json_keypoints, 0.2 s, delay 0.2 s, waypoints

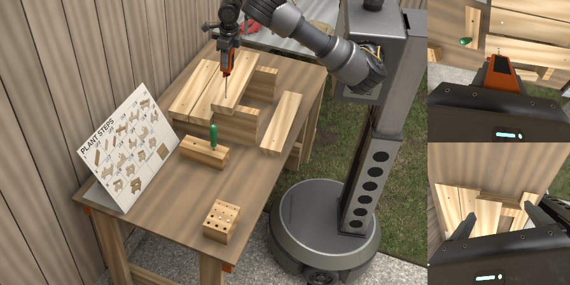R 427 -289 314, 1 0 -100, -97 -22 -1, 106. L 514 63 385, 1 0 -100, -24 -97 0, 42. Base. Camera 321 1453 1338, 12 -70 -70, -98 -17 0
{"right": {"points": [426.0, -289.0, 434.1, 487.9, -274.9, 314.5, 365.4, -302.9, 313.8]}, "left": {"points": [512.9, 62.5, 504.5, 507.2, 32.6, 384.4, 521.8, 92.6, 384.7]}, "base": [0.0, 0.0, 0.000]}

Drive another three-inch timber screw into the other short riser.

{"right": {"points": [430.4, -288.4, 432.7, 491.9, -275.4, 312.7, 369.1, -302.4, 312.7]}, "left": {"points": [516.8, 64.3, 485.4, 510.9, 41.7, 365.5, 522.3, 86.0, 365.3]}}
